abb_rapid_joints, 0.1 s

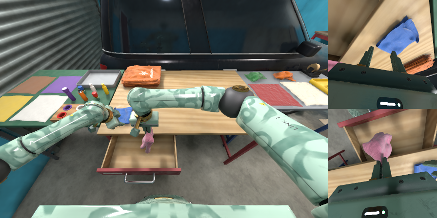R joints 83 -1 -93 86 110 -105 121, 399 77 936, 0 -1 -100, 0 100 -1, 4. L joints 41 51 -53 108 65 -79 12, 505 254 877, 45 -12 -89, 78 53 32, 48. Torso joints 362. Base. Head 0 49. Camera 136 0 1396, 66 0 -75, 0 -100 0
T_ROB_R: MoveAbsJ [82.9,-1.0,-93.3,86.0,110.3,-104.6,120.9], vmax, fine, tool0;
T_ROB_R: g_MoveTo 3.6;
T_ROB_L: MoveAbsJ [40.7,50.9,-52.9,108.2,64.7,-79.3,12.2], vmax, fine, tool0;
T_ROB_L: g_MoveTo 47.6;
Set_torso [361.9];
Set_base [0.0,0.0,0.0];
Set_head [0.0,48.7];

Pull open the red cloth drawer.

T_ROB_R: MoveAbsJ [82.1,-2.4,-93.9,85.5,109.2,-103.9,121.7], vmax, fine, tool0;
T_ROB_R: g_MoveTo 0.9;
T_ROB_L: MoveAbsJ [44.3,47.8,-52.7,103.2,70.9,-84.6,16.9], vmax, fine, tool0;
Set_base [-0.2,0.0,0.0];
Set_head [0.0,48.6];
